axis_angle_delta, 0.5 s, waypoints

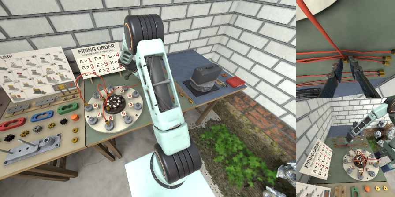R 623 -134 29, 19 -51 -84, 94 35 0, 22. Base. Camera -8 105 591, 60 -25 -76, -38 -92 0

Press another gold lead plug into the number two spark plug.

position: 0.0 0.0 -0.3; rotation: -0.69 0.11 0.72 0.3; gripper: 0.0
base: 0.0 0.0 0.0
